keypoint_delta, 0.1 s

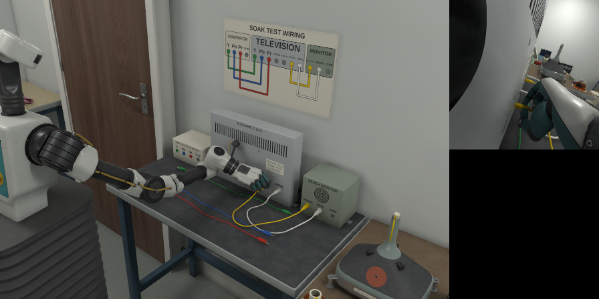R 154 866 1408, 55 83 8, 68 -39 -63, 0, tips 15 36 106, 18 56 110, 7 45 62, -10 43 55, -22 42 50. Base. Camera 1703, 0 44 90, 100 0 0

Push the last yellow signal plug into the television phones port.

R499500505511494502504497507t505522485i506476478m500500500r500500500l500500500 B500500500
